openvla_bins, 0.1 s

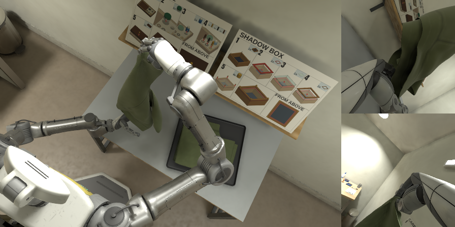R -84 -194 935, -55 -25 79, -44 -73 -53, 0, tips 18 47 133, 23 60 136, 6 58 135, -11 51 131. L -138 57 1412, 89 39 -25, -46 82 -34, 81, tips 11 -3 134, 24 -99 135, 6 -100 135, -11 -100 131. Base. Camera 2322, 8 -34 -94

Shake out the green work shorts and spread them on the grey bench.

128 128 128 128 128 128 0 128 128 128 128 128 128 128 128 128 128 128 128 128 128 128 128 128 128 197 128 128 128 128 128 128 128 128 128 128 128 128 128 128 128
